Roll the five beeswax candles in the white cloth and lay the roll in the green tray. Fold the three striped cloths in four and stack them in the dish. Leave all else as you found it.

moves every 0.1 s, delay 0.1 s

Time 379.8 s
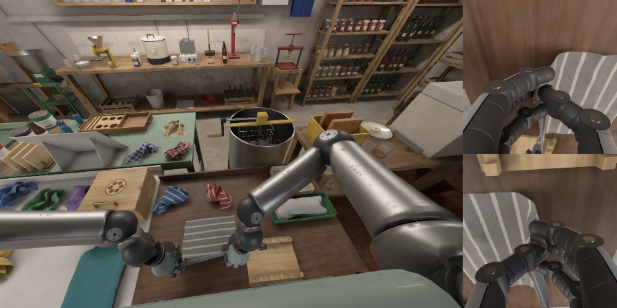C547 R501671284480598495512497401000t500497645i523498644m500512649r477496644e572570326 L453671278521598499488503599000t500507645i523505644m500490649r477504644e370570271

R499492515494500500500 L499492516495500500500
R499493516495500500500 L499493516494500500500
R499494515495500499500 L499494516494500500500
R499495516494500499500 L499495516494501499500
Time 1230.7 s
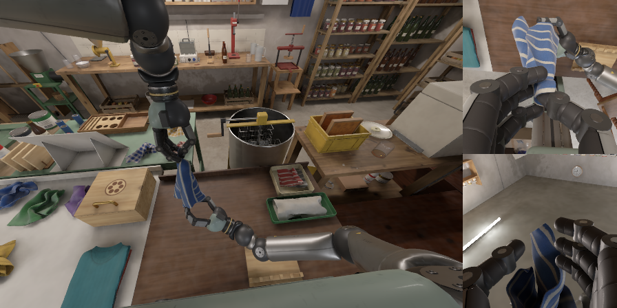C547 R462643318413469537461500408032t500475645i523524647m500524647r477524647e590624279 L466575325503598479599500513000t500505643i523498644m500487647r477498644e415488281

R493500493
R493500497
R493498501t500501500i500499500m500499500r500499500
R493497503
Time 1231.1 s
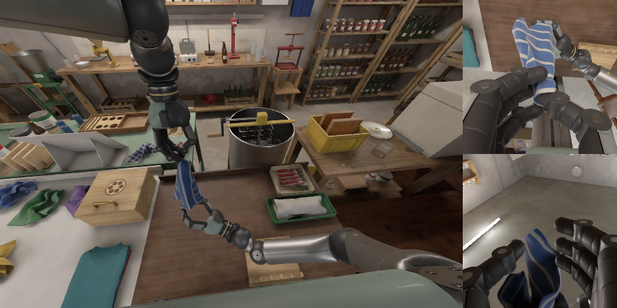C547 R459643317413469537461500408032t500475645i523524647m500524647r477524647e587626279 L466575325503598479599500513000t500505643i523498644m500487647r477498644e415488281

R494497502
R497498500
hold
R500499499
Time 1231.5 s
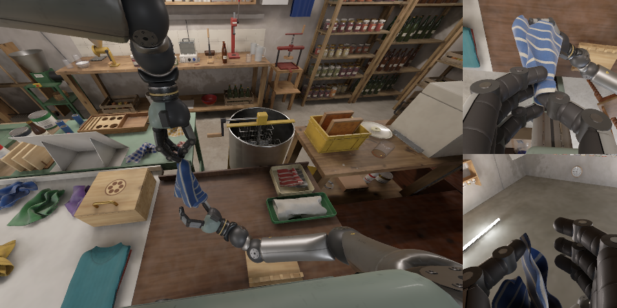C547 R458642318413469537461500408030t500475645i523523647m500523647r477523647e586626280 L466575325503598479599500513000t500505643i523498644m500487647r477498644e415488281

hold
hold
hold
hold
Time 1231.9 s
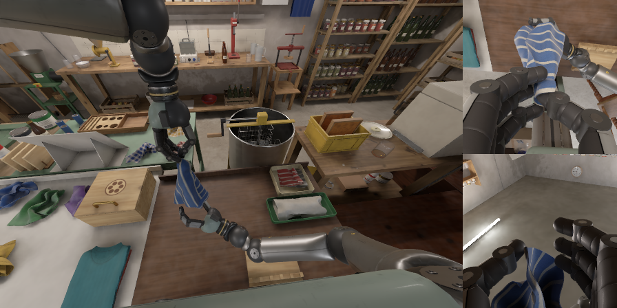C547 R458642318413469537461500408030t500475645i523523647m500523647r477523647e586626280 L466575325503598479599500513000t500505643i523498644m500487647r477498644e415488281

hold
hold
hold
hold
